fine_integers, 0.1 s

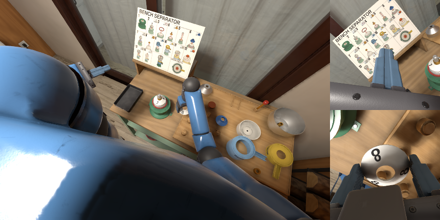R 462 84 149, 1 0 -100, 70 -71 1, 77. L 323 410 453, 92 -33 -21, -39 -63 -67, 0. Base. Camera 86 28 852, 40 20 -90, 45 -89 0
46179,8395,14882,29033,11876,54,7718,32284,41009,45311,-19255,11940,-17838,0,0,0,0

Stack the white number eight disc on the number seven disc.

46546,12834,18051,29049,11894,39,7331,32287,41037,45299,-19257,11942,-17838,18,2,13,2
